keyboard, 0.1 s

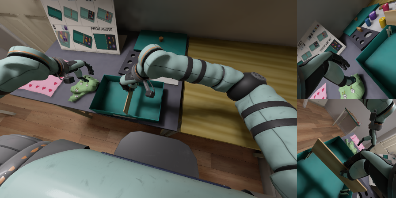R -98 383 217, -5 100 6, -99 -5 15, 0, tips 13 33 104, 19 45 105, 4 45 105. L -299 371 285, 0 100 -1, -22 -1 -98, 30, tips 12 -18 104, 18 -61 105, 4 -61 105. Base. Head 13 54. Camera 490, -4 91 40, 100 5 0

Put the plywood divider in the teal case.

R> f4 w1 k1
